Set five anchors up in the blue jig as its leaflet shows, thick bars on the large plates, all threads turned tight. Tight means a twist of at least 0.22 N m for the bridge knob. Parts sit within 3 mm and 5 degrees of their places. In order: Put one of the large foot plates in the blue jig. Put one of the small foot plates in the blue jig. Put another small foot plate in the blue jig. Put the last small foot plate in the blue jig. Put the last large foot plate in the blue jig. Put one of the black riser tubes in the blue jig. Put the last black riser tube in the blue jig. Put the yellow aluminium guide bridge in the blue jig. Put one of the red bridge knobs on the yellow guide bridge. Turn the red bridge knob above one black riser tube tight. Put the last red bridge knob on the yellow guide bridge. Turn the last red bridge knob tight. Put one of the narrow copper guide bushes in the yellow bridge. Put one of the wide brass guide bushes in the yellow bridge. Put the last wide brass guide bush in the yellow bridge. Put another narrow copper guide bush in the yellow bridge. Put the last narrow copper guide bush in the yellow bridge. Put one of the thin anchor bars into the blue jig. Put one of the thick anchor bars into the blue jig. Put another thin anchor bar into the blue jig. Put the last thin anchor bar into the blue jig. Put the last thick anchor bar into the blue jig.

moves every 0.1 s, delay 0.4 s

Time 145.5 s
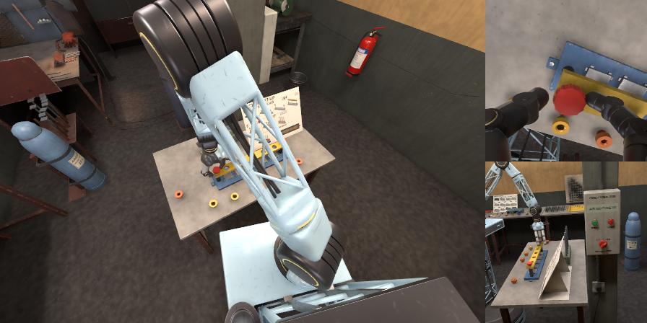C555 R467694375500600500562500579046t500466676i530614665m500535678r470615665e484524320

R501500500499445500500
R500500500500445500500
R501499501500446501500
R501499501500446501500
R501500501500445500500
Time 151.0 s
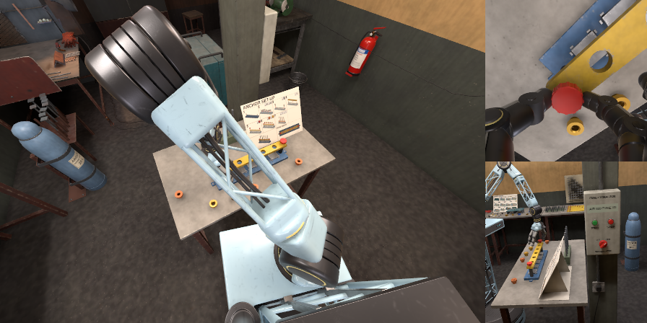C555 R467694375500600500593500463030t500473675i530596676m500527677r470595676e469530309

R501501499t500501500i500499500m500497500
Rt500499500i500501500m500500501
R500501499500496500500i500501500m500501500
R500501499500478500500t500500499e506498506
R500501499500459500500m500500499
R501500500499450500500t500495500i500501499m500503500r500502499
R501499500499448501500t500493500i500515492m500505499r500514493
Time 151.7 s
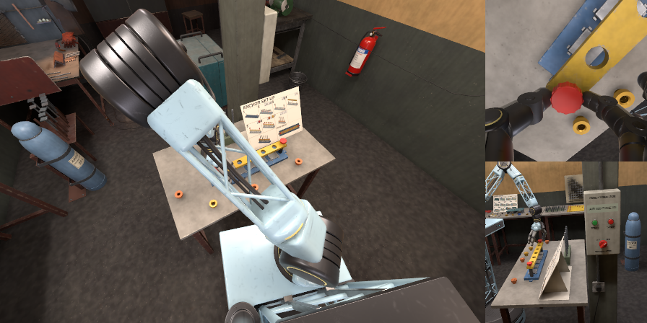C555 R467694375500600500591500458032t500472676i530595676m500527678r470595676e468530309

R500499500500446501500t500494501i500518489m500505500r500517491
R500499500500445501500i500519488m500503500r500520488
R500500499500445500500i500514490m500500501r500517488
R500500500500445501500i500512491m500499500r500512491
R501500499499445501500r500508494
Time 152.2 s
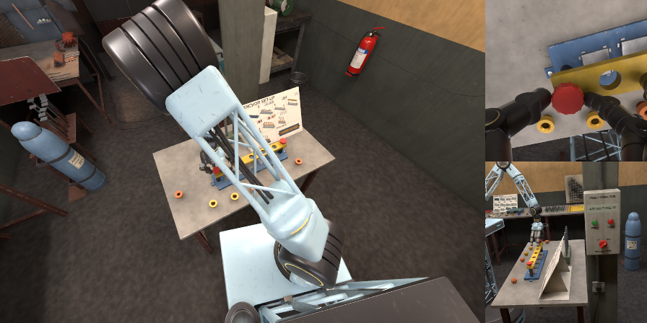C555 R468694375500600500596500527040t500468675i530599675m500532678r470598674e476527315

R502499500500446500500i500504496
R501499500500446500500
R500499499500445501500i500501499
R501500501499445501500r500502498
R502500501499445500500i500503497r500502498
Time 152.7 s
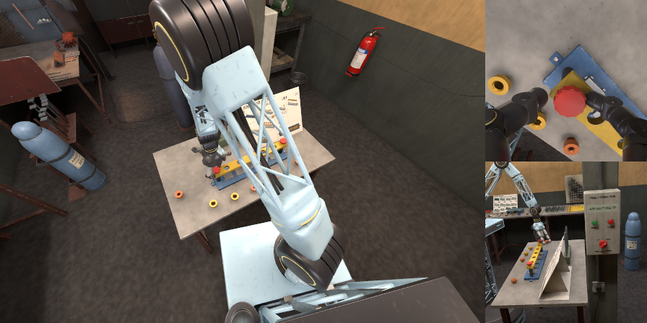C555 R468694375500600500534500594046t500465676i530622659m500534678r470622659e488524324

R500500500500446500500i500504496
R500500500500446501500
R501500501500445501500r500503497
R501500501500445501500
R500499501500446500500
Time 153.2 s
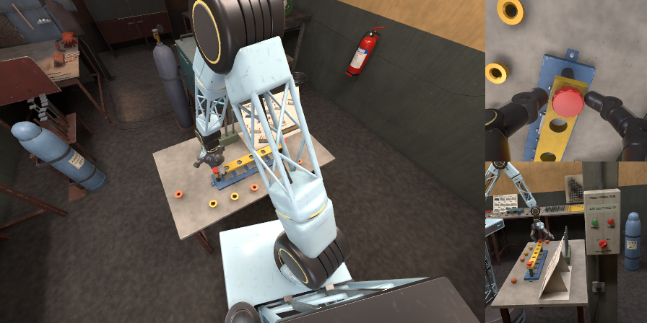C555 R468694374500600500428500569045t500465676i530622659m500533678r470623659e500523332

R500499501500446500500e520504514
R500500501500445500500
R500500500500445500500
R500500500500446501500
R499500501500447501500
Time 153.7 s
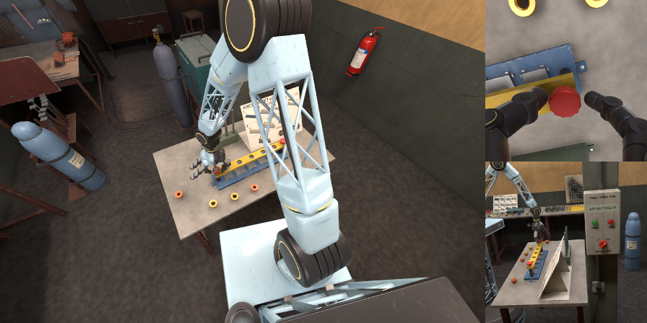C555 R468694375500600500404500473045t500465676i530621660m500533678r470622659e512524341

R500500501500449500500
R499500500500450500500
R499499500500460501500
R500500500500480501500
R500500500500495500500
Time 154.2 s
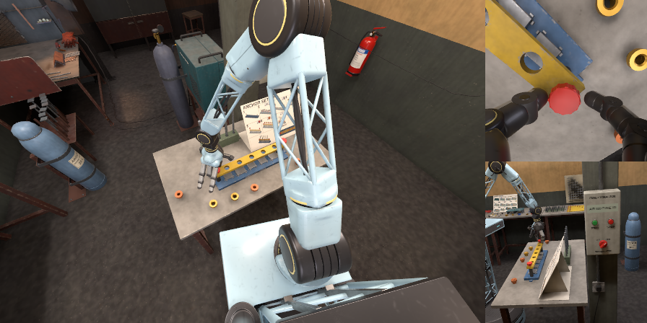C555 R468694375500600500475500403045t500465676i530621660m500533678r470622659e524527349

hold
hold
Rt500503500i500503497m500497500r500502498
R500501500t500507500m500494500
Rt500510500m500491500
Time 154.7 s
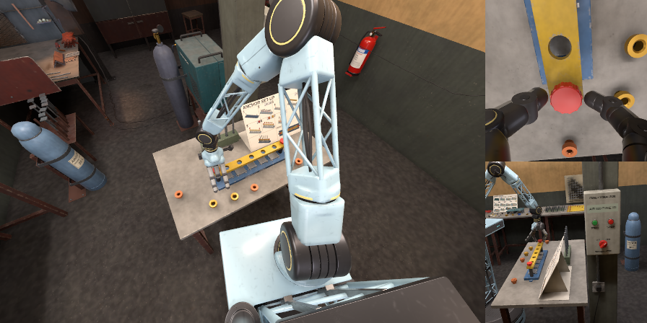C555 R467694375500600500531500405045t500465676i530621660m500533678r470622659e531531355

R500501500500504500500t500504500m500497500
R501500500500521500500t500506498i500503497m500490497r500502498
R501500499500540500500t500516494i500499500m500475490r500499501
R500500499500550500500t500526489i500496503m500462482r500495504
R501500499500552500500t500527489i500494504m500462483r500493506
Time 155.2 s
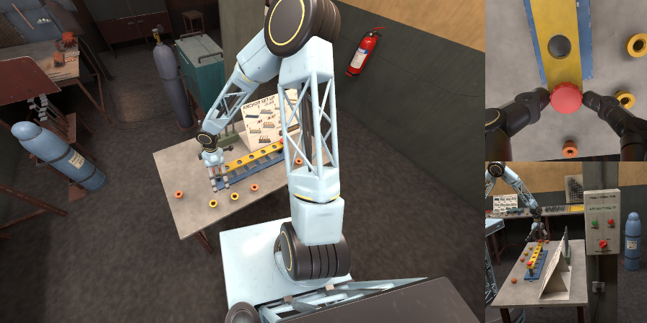C555 R467694375500600500530500405036t500470676i530620661m500529678r470621660e531531355

R501500498499553500500t500528489i500495503m500462483r500492506
R501500498499555499500i500497502r500492506
R501500497499555499500r500493505
R501500497500555499500i500502499r500494504
R501500496500556500500r500498501
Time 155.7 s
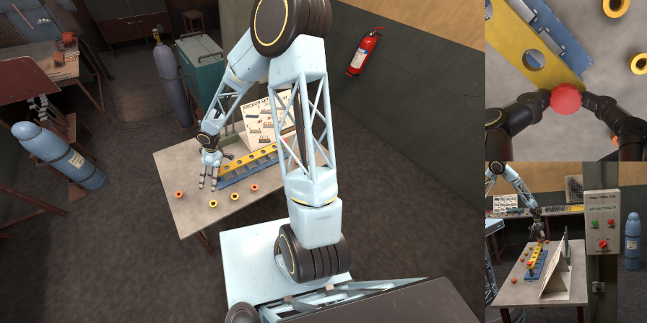C555 R468695375500600500462500408031t500471675i530613667m500525677r470617664e522527348

R500500496500557500500r500499501
R500500496499558499500i500501499r500498501
R499501495499558499500
R499501495499558499500
R499501495500558500500m500462482r500497501
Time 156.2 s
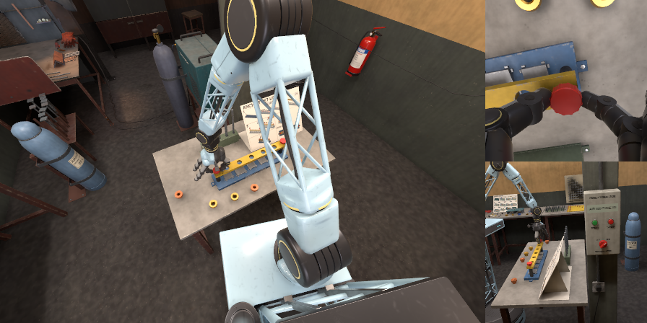C555 R468694375499600501401500487030t500471675i530607671m500525677r470607671e510524340

R498501495500558499500
R497501496499558499500m500461482r500496502e472502481
R497501496499558499500r500495503
R497501497500558500500
R497501497500557500500
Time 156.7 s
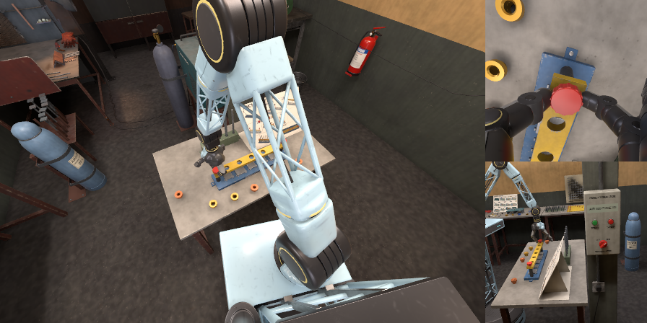C555 R468694375500600500434500576030t500472675i530603673m500526677r470605672e499523331

R497501498499556500500
R497501498499554499500
R497501498499551499500
R497501499500548500500
R498501499500546500500
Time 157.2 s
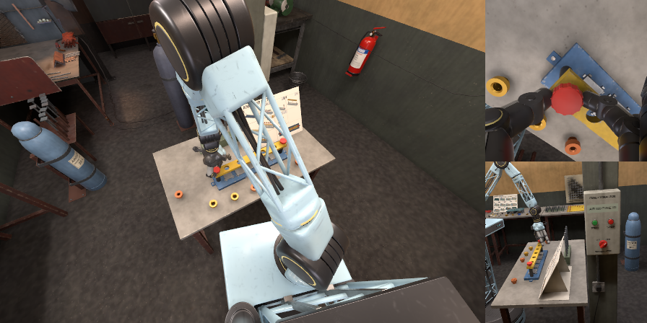C555 R468694375500600501547499588030t500473675i530603673m500527677r470598675e486524322

R498502499500546500500
R499502499500546500500
R499501499499541500500
R499501500500524500500
R500501502500509500500
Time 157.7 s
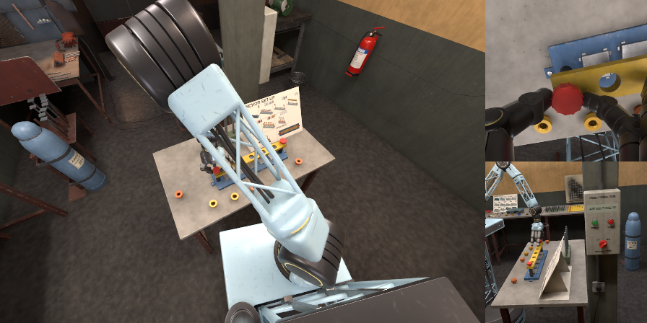C555 R468694375500600500599500513030t500473675i530603673m500527677r470598676e474528314

hold
hold
R501501502500518500500
R501501503500533500500e484509490
R502501504501526500500
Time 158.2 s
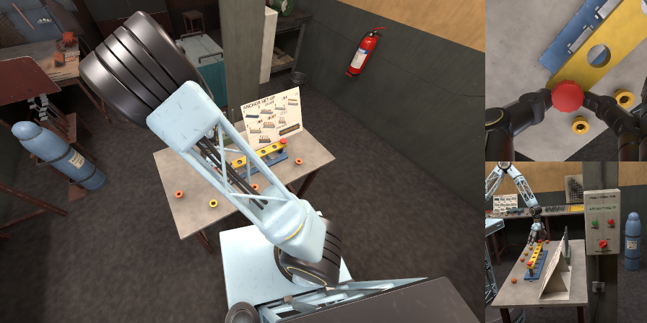C555 R467694375500600500591500460029t500474675i530603673m500526677r470598676e467531309

R504501505
hold
hold
R506500506t500512496i500503498m500480493
R506499506t500499500i500501500m500499500
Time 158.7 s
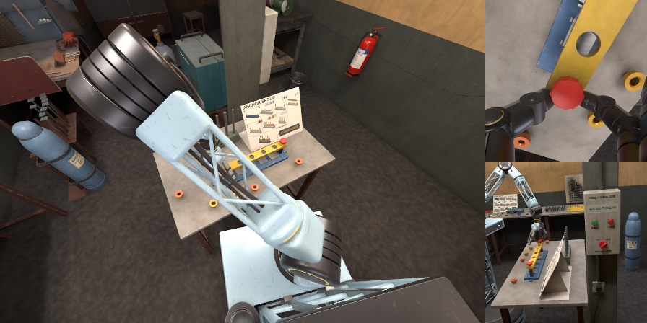C555 R467695374500600499576500435025t500475674i530603673m500524677r470598676e464533306

Rm500501500
R505499506
R504493503t500501499m500499499
R501486500t500501499m500499499r500502499
R494484496t500497499i500503499m500502499r500505497
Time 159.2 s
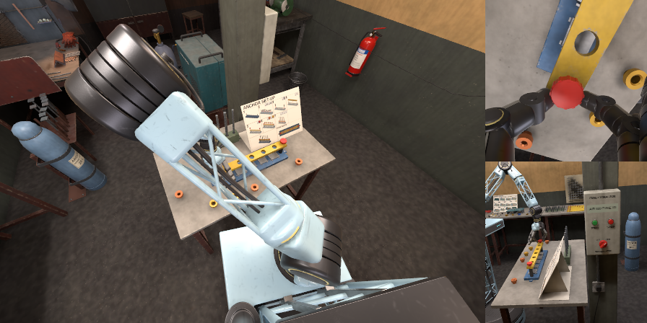C555 R466695374500600499575500434026t500475675i530603674m500524677r470598676e464533306

R484488493t500491500i500512492m500507500r500514491
R472495488t500487501i500512492m500511501r500515490
R463500483500498499500t500486501i500508494m500513501r500516489
R458504481500492499500t500487501i500510492m500512501r500514490
R455507480500483500500t500487500i500509492m500512500r500511492
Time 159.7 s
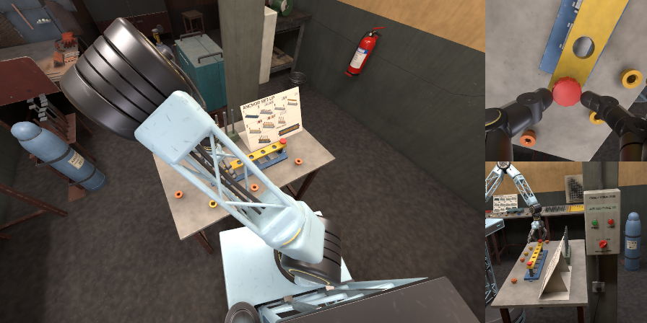C555 R466690374500600500574500433033t500471675i530604673m500528677r470599675e464531302

R455509481500471501500t500487500i500509492m500512500
R458510482500462501500i500505496r500503497
R462512483499458501500i500505496e495506501
R464514484499457501500e494508505
R466519485500457501500i500505496r500503497e494509510
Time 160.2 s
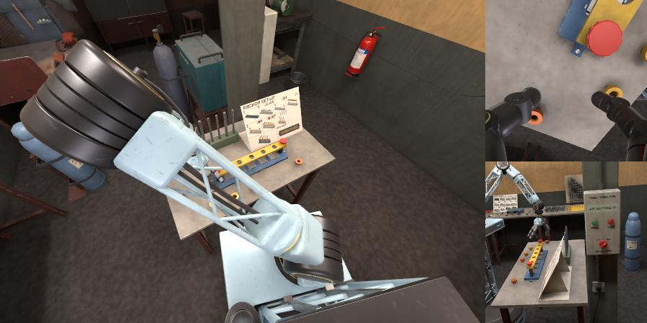C555 R446690366501600500582499443067t500454676i530618663m500544678r470622660e459533292

R469522486500459501500r500504496
R474526488500464501500
R478526491500470501500i500502498
R487522494500481501500
R494517497500490501500
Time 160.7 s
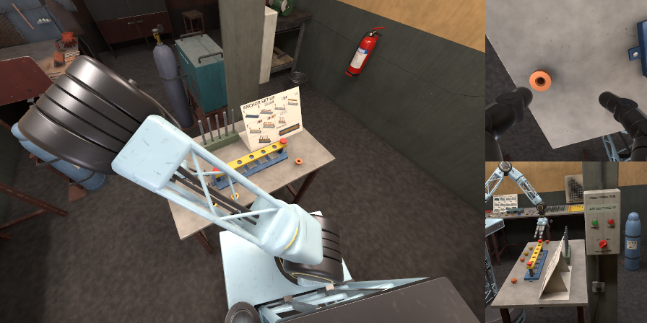C555 R425697357501600500599499517084t500445676i530623659m500553678r470622660e455537293

R498509498
R500503500500499501500i500503497
R500499500
R501499500
hold
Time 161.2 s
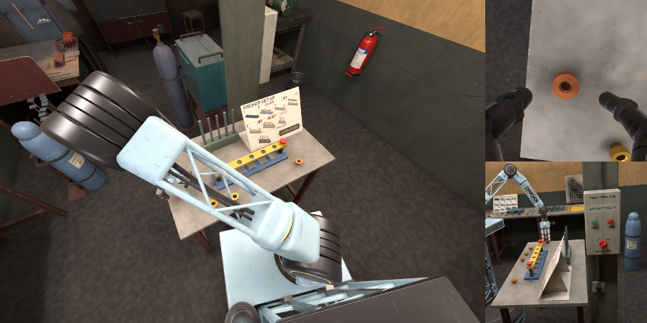C555 R416710353501600501580499560084t500445676i530623659m500553678r470622660e450545299

hold
R501505501t500504500i500502498m500497500r500503497
R501510501t500507500m500493500
R501513500t500510500m500490500
R500513500t500512500m500488500
